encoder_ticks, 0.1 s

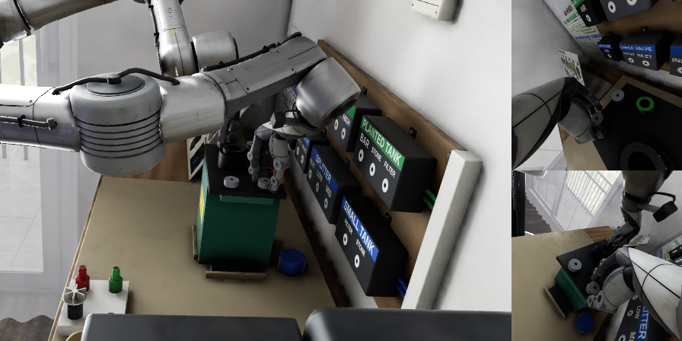R joints 89 41 -65 65 126 -85 -68, 707 -93 224, 1 0 -100, -38 92 0, 29, tips 15 28 135, 26 73 135, 7 74 135, -11 44 70. L joints 111 38 -99 103 95 -100 153, 642 98 221, 0 -1 -100, -30 -95 1, 30, tips 15 -28 134, 25 -74 135, 6 -73 135, -11 -44 71. Torso joints 656. Base. Camera 516 -941 623, 18 90 -40, 98 -13 14
3061,2512,1303,2793,3482,1077,1276,29,15,28,135,26,73,135,7,74,135,-11,44,70,3315,2481,917,3220,3131,914,3792,30,15,-28,134,25,-74,135,6,-73,135,-11,-44,71,656,0,0,2048

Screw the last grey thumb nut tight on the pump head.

3070,2476,1311,2733,3487,1003,1197,29,15,28,135,25,74,135,7,74,135,-11,44,71,3344,2455,882,3178,3200,913,3841,29,15,-28,134,25,-74,135,6,-73,135,-11,-44,71,656,0,0,2048
